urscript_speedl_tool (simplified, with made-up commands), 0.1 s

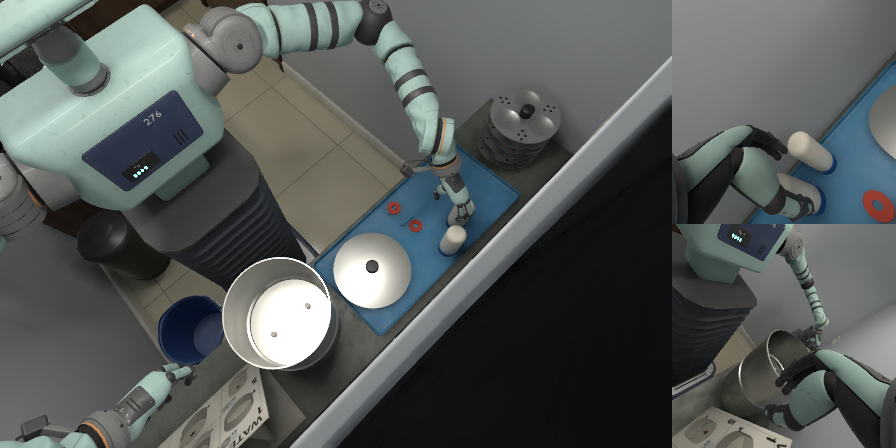R -295 610 -28, 0 100 0, 60 0 80, 24, tips 13 21 104, 18 58 105, 3 58 106. L 209 836 362, -1 100 0, -65 0 76, 60, tips 13 -4 104, 18 -75 105, 4 -76 105. Base. Camera 989, -7 93 36, 100 7 0

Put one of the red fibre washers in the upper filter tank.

right: speedl(in_tool([0.000, 0.000, 0.000, 0.00, 0.00, 0.00]), a=5)
right: rq_move(179)
right: set_thumb([0.000, 0.000, 0.000])
right: set_index([0.000, 0.000, 0.000])
right: set_middle([0.000, 0.000, 0.000])
left: speedl(in_tool([-0.083, -0.053, 0.008, -0.04, 0.05, -1.22]), a=5)
left: rq_move(65)
left: set_thumb([0.000, 0.000, 0.000])
left: set_index([0.000, 0.000, 0.000])
left: set_middle([0.000, 0.000, 0.000])
set_base([0.000, 0.000, 0.00])
